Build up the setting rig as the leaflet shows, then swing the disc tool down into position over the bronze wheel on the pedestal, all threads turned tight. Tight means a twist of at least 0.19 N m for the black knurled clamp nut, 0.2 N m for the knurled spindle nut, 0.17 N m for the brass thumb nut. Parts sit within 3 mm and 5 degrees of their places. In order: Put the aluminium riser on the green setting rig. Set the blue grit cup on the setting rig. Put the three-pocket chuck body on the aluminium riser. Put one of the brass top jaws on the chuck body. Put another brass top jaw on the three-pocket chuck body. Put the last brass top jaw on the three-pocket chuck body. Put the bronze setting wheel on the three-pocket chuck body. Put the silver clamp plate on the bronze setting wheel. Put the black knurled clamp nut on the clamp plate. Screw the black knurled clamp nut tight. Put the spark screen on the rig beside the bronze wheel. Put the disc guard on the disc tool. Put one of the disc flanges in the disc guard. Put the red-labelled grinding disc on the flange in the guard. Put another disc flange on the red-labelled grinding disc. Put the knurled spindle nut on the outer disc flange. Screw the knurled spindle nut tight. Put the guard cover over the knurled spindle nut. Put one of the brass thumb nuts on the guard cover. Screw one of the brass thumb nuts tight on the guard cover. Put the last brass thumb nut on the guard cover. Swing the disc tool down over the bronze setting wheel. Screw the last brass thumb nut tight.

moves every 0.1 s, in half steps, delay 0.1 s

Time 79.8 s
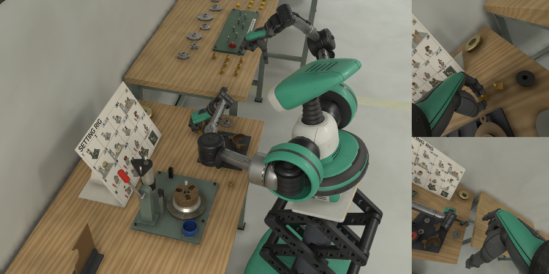C541 R543727626500600500412500547070t515489623i515605624m506544575r490540566l479539560e617730658 L492819621501600500598499481011t515465624i523439625m507439625r490460559l479460553e504763532

L500452500
L499440498
L500440500m499508496r499499499l500499499
L500458500
hold
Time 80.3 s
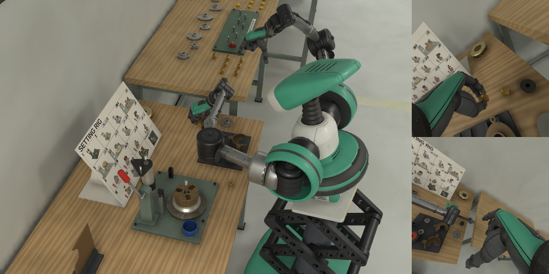C541 R543727626500600500412500547070t515489623i515605624m506544575r490540566l479539560e616730658 L492806621500600500598500481011t515465624i524439625m506439625r490459557l478459552e503757532

Lr500499499
hold
hold
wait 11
B500500509
B499500525
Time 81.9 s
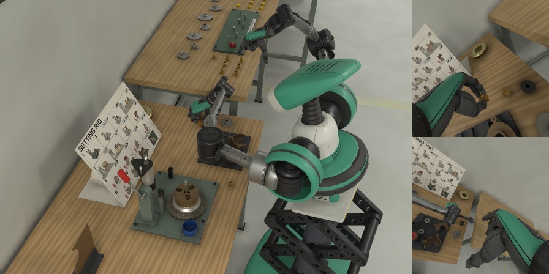C541 R543727626500600500412500547070t515489623i515605624m506544575r490540566l479539560e615730658 L492805621501600500598499481011t515465624i524439625m506439624r490458556l478458551e503756531

B498500544
B498500557
Lt501484495r500499499 B499501563
B499501561
B498500551
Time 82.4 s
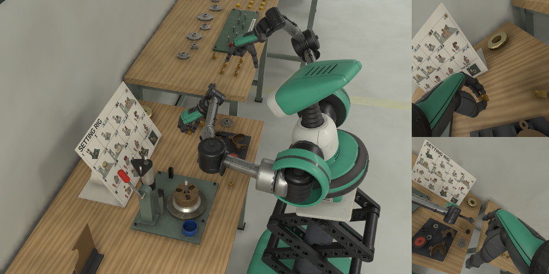C541 R530727614500600500406500533070t515489623i515605624m506544575r490540566l479539560e597730657 L480805602501600500600499496011t515465624i524439625m506439624r490458556l478458551e505756515

B499500534
hold
hold
hold
hold
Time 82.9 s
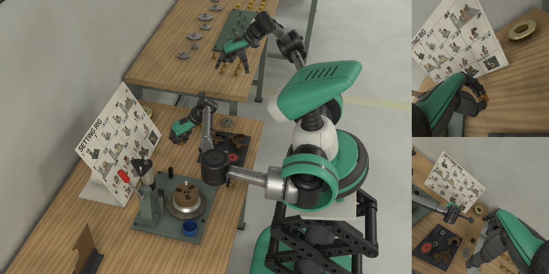C541 R522727605500600500403500523070t515489623i515605624m506544575r490540566l479539560e585730655 L473805588501600500600499506011t515465624i524440625m506439624r490457556l478458551e507756504

hold
hold
hold
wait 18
Lt500484494
hold
